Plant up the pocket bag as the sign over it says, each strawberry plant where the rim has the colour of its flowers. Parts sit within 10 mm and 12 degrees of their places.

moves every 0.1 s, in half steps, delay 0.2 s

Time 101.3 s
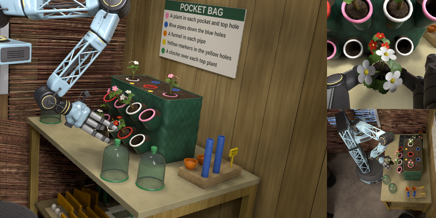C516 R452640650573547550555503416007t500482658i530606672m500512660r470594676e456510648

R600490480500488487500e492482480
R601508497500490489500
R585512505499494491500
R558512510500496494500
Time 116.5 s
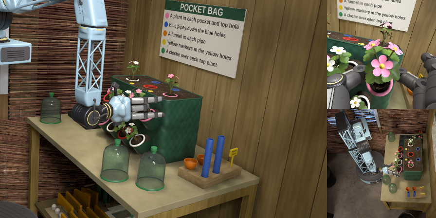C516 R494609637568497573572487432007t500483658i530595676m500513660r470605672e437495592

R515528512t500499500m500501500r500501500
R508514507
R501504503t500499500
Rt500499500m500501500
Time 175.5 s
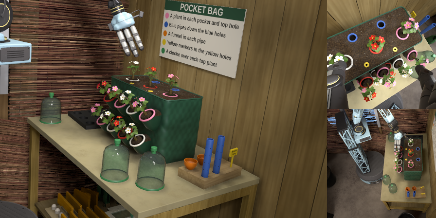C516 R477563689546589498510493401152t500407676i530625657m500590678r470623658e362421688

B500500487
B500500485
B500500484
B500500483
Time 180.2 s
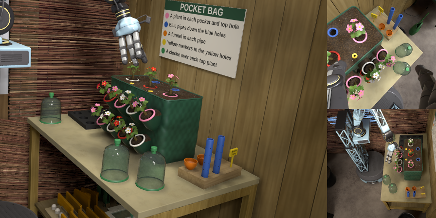C516 R485567648544589487485493401152t500408676i530625657m500590678r470623658e374423677

R500548500e503546499
R500542500e498544499
R498544499e500544500
R500544500e500544500
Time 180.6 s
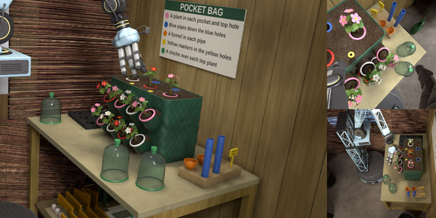C516 R486576648544589487485493401152t500408676i530625657m500590678r470623658e375433677

R500534500e494542500
R500518500e489530500
hold
hold
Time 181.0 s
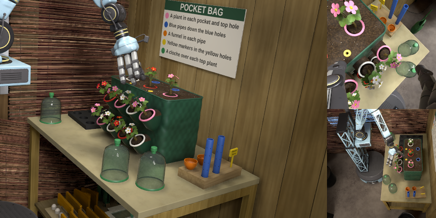C516 R486585648544589487485493401152t500408676i530625657m500590678r470623658e375442677

hold
hold
R510502491499498502500m500499500
R524502481501498504500t500504500m500496500
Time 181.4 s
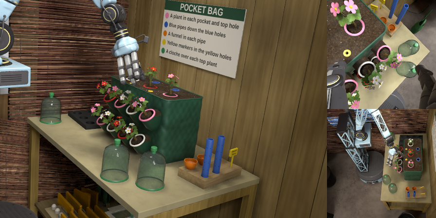C516 R485585648544589487485493401152t500408676i530625657m500590678r470623658e374443677

R549504464499496508500t500507500m500492500e549518498
R565504453500492513500t500510500m500490500e572530506
R581508444500490517500t500510499m500490500e592544511
R590508436500488517500t500509499m500490500e601550502
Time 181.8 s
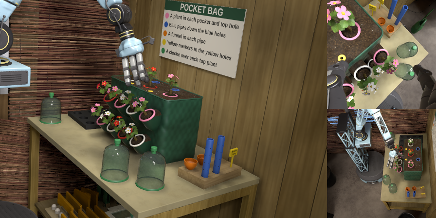C516 R490586645542590487486492401150t500412677i530625657m500585678r470623658e379445676

R597510435500488517500t500507500m500490500
R599510435500488517500t500507500m500490500
R600516438502488518500t500507500m500489500
R602522438503488516500t500507500m500489500
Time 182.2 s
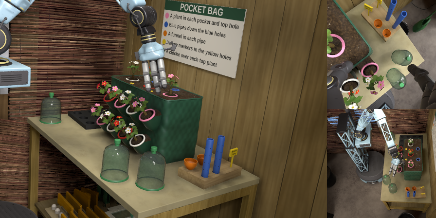C516 R510588631530595491496491400123t500424676i530625657m500570678r470623658e399455677

R601532442503488516500t500508500m500489500
R597542447501488515500t500508500m500489500
R594552450502488513500t500508500m500489500
R591556453504488514500t500509500m500489500
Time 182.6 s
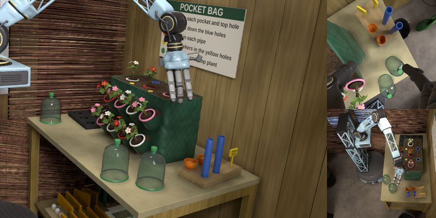C516 R528592620519598494505493400104t500431676i530625657m500558678r470623658e422471670

R584556455504490512500t500509500m500488500
R580554458504490512500t500509500m500488500
R574550465503492510500t500509500m500489500
R566546468503492510500t500509500m500495500
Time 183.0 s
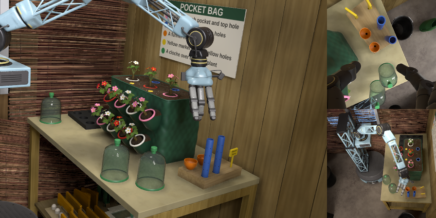C516 R548604609507600497515496401078t500442677i530625657m500543678r470623658e442493658

R554538474502494507500t500509500m500496500
R536524481501496503500t500510500
R520512490502498501500t500511500
Rt500503499m500498499
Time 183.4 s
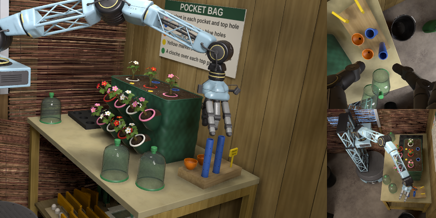C516 R560613602499600499520499402060t500452677i530625657m500535678r470623658e454516644

Rt500505499i500497502m500490498r500499500
Rt500502499i500499500m500500499r500501499
Rt500505500i500501499m500503501r500502498
R500500500t500501500m500504501
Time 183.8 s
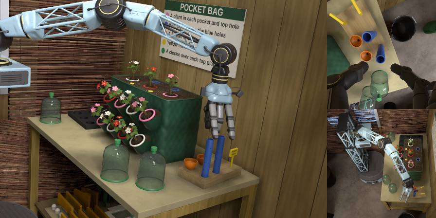C516 R561614601499600500520500402047t500459676i530623658m500529677r470621660e456521641

R500502500t500505499i500499502m500493498r500502498
R500510500t500502500i500500501m500501500r500504497
R501524503t500503500i500499501m500498500r500503497
R501540503i500500499m500505501r500503497
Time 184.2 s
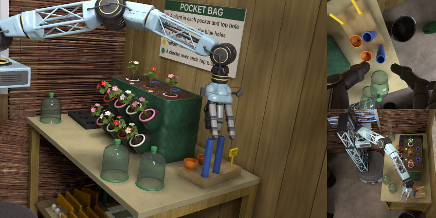C516 R561614601499600500520500402043t500463675i530624657m500529677r470621661e456521641

R501550503m500501501r500502498
R500548500i500503497m500499500r500501499
R500538500t500504500i500503497m500493499r500498502
R500526500t500501500i500505496m500499500r500501500
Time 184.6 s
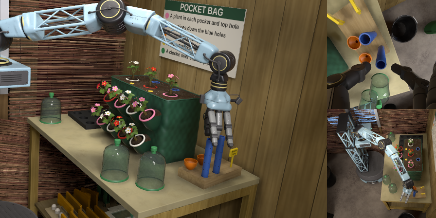C516 R562623602499600500520500402044t500464676i530620661m500532678r470624657e457525641

R500522500t500503500m500499500
Rt500505499i500504497m500492498r500499501
Rt500501500i500503497m500500501r500499500
R499498502t500501500m500499500
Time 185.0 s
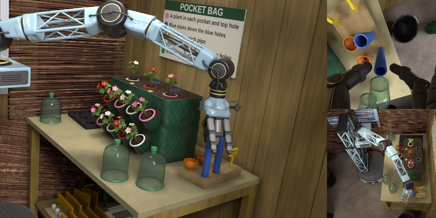C516 R562628602499600500520500402038t500467675i530622659m500529678r470624657e458528641

Rt500507499i500498501m500491498r500499501
R500500500500498500500t500502501i500501499m500498501r500504496
Rt500503501m500498501
Rt500501500i500502499m500498500r500504496
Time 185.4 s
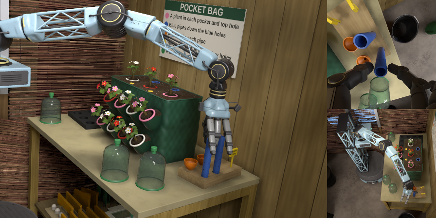C516 R562629602499600500520500402027t500471675i530622659m500522677r470620661e458528641

Rt500512496i500495504m500481493r500501499
Rt500521492i500493506m500469486r500498502
Rt500523491i500493506m500468484r500494505
Ri500492506r500493505
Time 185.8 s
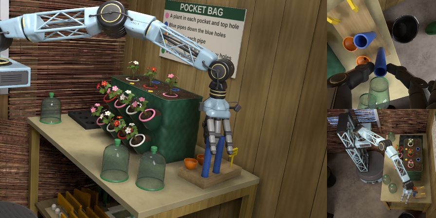C516 R562628602499600500521500402022t500473675i530622660m500519677r470619662e458528641

Ri500492506m500468485r500493505
Ri500492506r500495504
Ri500492505r500494504
R499490502i500492505r500496503
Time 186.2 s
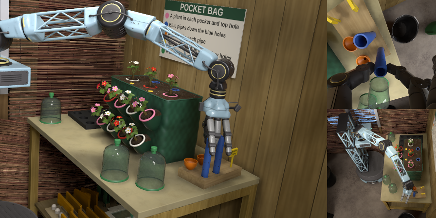C516 R562628602499600500521500402021t500475675i530612667m500519677r470611668e458528641

R499476502i500494504r500499501
R499458502i500494503
R497442501
R496428511
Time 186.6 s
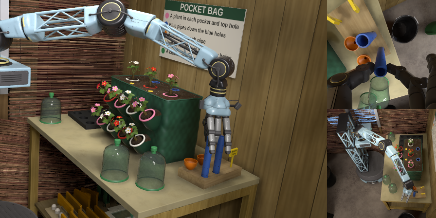C516 R562625602499600500521500402021t500475675i530604672m500519677r470606671e457527641

R491412531500496500500i500496502e483446530
R487404550500494500500
R483396566500492500500
R479394573499490502500
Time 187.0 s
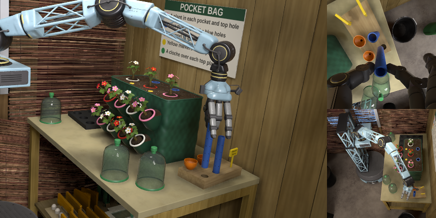C516 R561610606500600500523500403021t500475675i530598675m500519677r470608670e455519644

R477392577499490502500
R478394579499490502500
R477396579500490500500
R477398579500488500500
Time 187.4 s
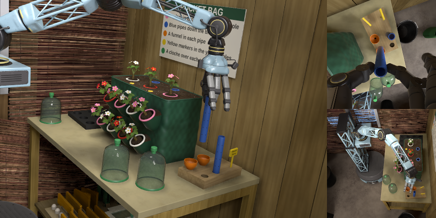C516 R557589621500600500529500404021t500475675i530597676m500519677r470608670e448503654

R475400582501488503500
R475402584501490503500
R474406586499490502500
R467414594499488502500
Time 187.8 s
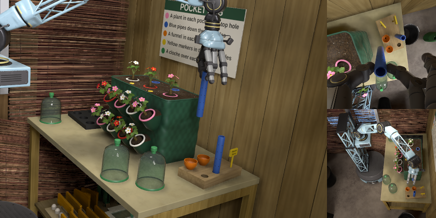C516 R552568637500600500536500407021t500475675i530597676m500519677r470608670e440491662

R462430601499488502500e457464551
R455450609502490501500
R447468615502490501500
R441480615500488500500
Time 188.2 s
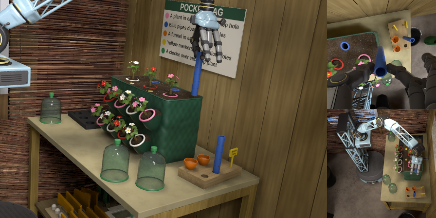C516 R546552657500600499543499410021t500475675i530597676m500519677r470608670e432482671

R435490613499488502500
R429496611499488502500
R426500608501490503500
R422500606500490500500
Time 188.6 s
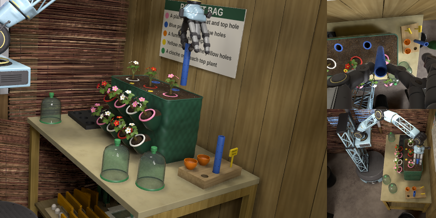C516 R534549680500600500550500414021t500475675i530597676m500519677r470608670e420473682

R423502604500490500500
R428500596500490500500
R437500582501492503500
R453500562501492503500e464488523
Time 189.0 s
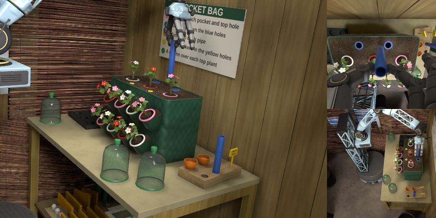C516 R518549702500600499557499418021t500475675i530597676m500519677r470608670e406464690

R468502544e476494519
R483500526
R493500508
R498500499
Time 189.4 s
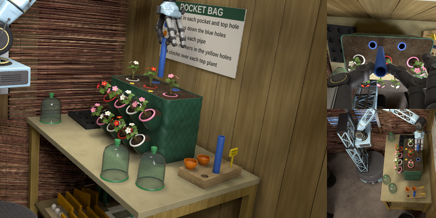C516 R510549714500600500560500420021t500475675i530596676m500519677r470608670e398461695

hold
hold
R495506509
R488512521498498499500
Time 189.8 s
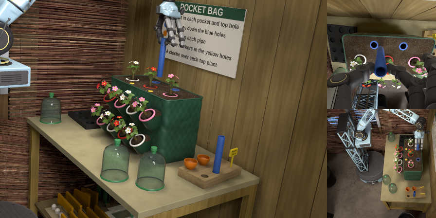C516 R509550714499600500560500420021t500475675i530596676m500519677r470608670e397461695

R482516534
R480514538499500497500
R483514530499500497500
R487514519
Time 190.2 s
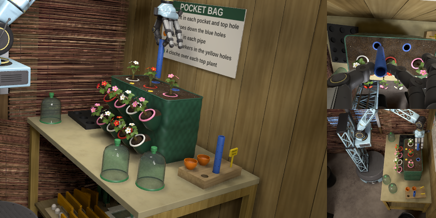C516 R507552719499600499561500421021t500475675i530596676m500519677r470608670e396461697

R494514511
R499514504
R500514500
R501514498
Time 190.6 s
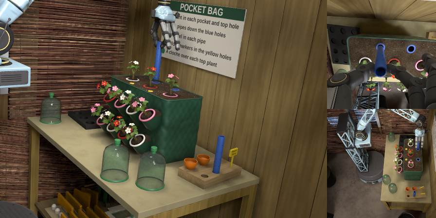C516 R505555723500600498561498421021t500475675i530597676m500519677r470608670e394461699

R501512498
R500512500
R500516500
R500518500
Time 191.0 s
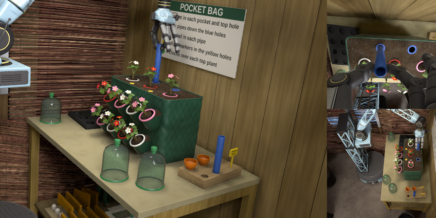C516 R505558723500600498561499421021t500475675i530597676m500519677r470608670e395461699

R500520500
R500522500
R499520502
hold
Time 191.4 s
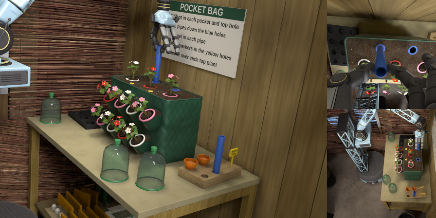C516 R505560723501600499561498421020t500475674i530596676m500519677r470608670e395462700

hold
R499530502
R499544502
R499564502
R499572502
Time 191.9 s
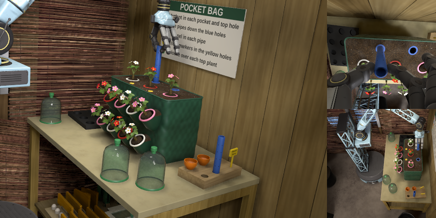C516 R505561723501600499561498421020t500476674i530597676m500519677r470608670e395462700

R498578499
R500582500
R500582500
R499580502
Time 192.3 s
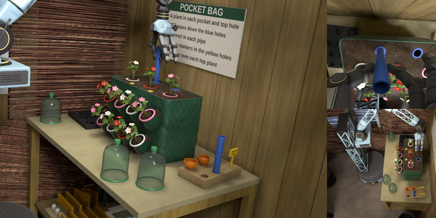C516 R505572723501600499561498420020t500476674i530596676m500519677r470608670e397465702

R498580499
R498578499
R498568499
R500568500
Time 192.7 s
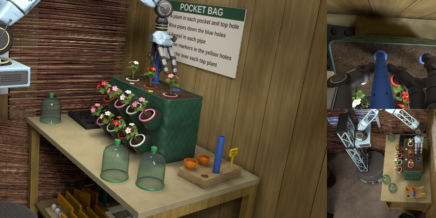C516 R505583723501600499561498420020t500476674i530597676m500519677r470608670e401468704

R500562500
R498554499
hold
R497532501
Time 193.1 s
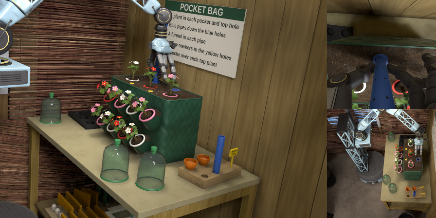C516 R505593723501600499561499421020t500476674i530596676m500519677r470608670e403471706

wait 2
R499518502t500516495i500498500m500474489
R499510502t500511497i500499500m500482493
R499508502t500504499m500493498
Rt500500499i500502500m500499500
